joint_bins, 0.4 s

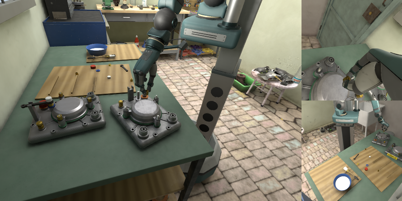R joints -83 40 117 -14 8, 106 536 947, -8 1 -100, 23 97 -1, 2, tips 16 33 124, 17 56 125, 7 45 63. Torso joints 747. Base. Camera -133 946 1251, 38 -71 -59, -86 -50 6

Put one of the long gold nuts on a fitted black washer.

108 148 109 125 128 0 128 128 128 128 128 128 128 128 128 128 128 128 128
